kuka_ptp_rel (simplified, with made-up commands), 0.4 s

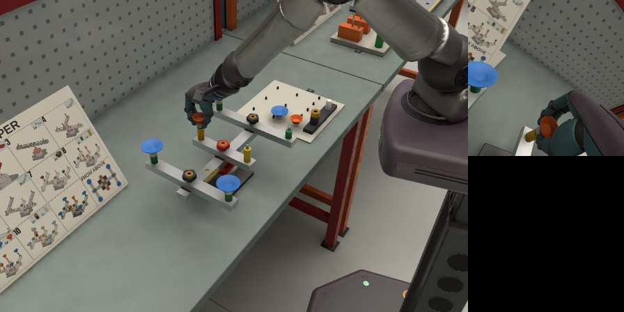R joints -38 52 -36 104 -15 -1 59, 601 42 162, 5 -4 -100, 92 -38 6, 11, tips 15 34 123, 24 60 124, 6 60 125, -10 43 56, -22 42 51. Torso joints 864. Base. Camera 165 952 909, 27 -71 -65, -94 -35 0

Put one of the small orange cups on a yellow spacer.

PTP_REL {A1 0.02, A2 0.20, A3 0.01, A4 -0.07, A5 0.08, A6 -0.10, A7 0.03}
GRIP(18.4)
SET_thumb({thumb_x -2.2, thumb_y -23.2, thumb_z 6.7})
SET_index({index_x 2.4, index_y 15.0, index_z 4.0})
SET_middle({middle_x 0.8, middle_y 15.7, middle_z 5.4})
